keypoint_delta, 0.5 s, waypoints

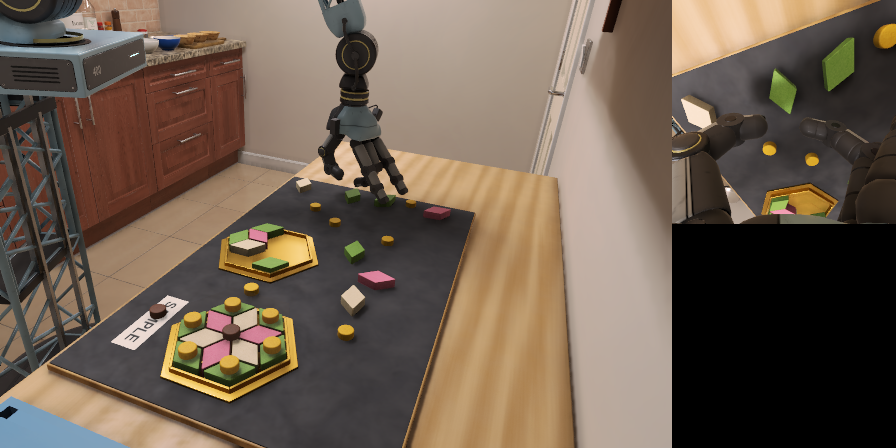R 51 414 1019, 0 100 0, 75 0 -67, 34, tips 0 -30 158, 30 125 157, 0 28 160, -30 119 162. Camera 478, 2 46 89, 100 -5 0

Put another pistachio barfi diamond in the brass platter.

R514510517503500508497500489t500499500i500500500m500500500r500505495
